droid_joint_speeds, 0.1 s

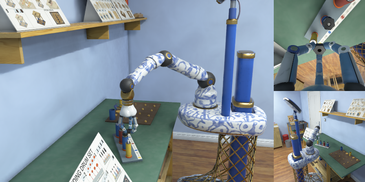R joints -31 56 35 65 -30 68 -150, 447 445 160, -1 -1 -100, -82 -57 1, 23, tips 0 -19 146, 17 10 146, -17 10 146. Torso joints 533. Base. Camera 43 1728 772, 26 -93 -28, -97 -26 -3

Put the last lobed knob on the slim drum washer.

[-0.18, 0.23, -0.03, -0.38, -0.03, 0.12, -0.01, 0.94, 0.000, 0.000, 0.000, 0.000, 0.000, 0.000, 0.000, 0.000, 0.000, 0.000, 0.000, 0.000, 0.00]
